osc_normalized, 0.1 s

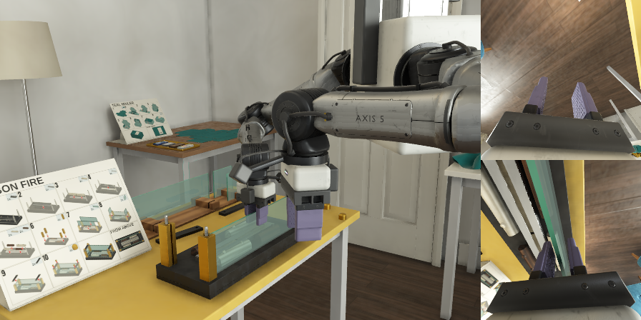R 336 -154 930, -1 0 -100, -71 70 0, 24. L 340 361 1109, 0 0 -100, -1 -100 0, 44. Base. Camera 508 998 1369, -11 -97 -23, -99 12 -3

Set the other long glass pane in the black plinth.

[0.017, -0.027, 0.111, 0.000, 0.000, 0.000, 0.36, 0.000, 0.000, 0.000, 0.000, 0.000, 0.000, 0.06, 0.000, 0.000, 0.000]
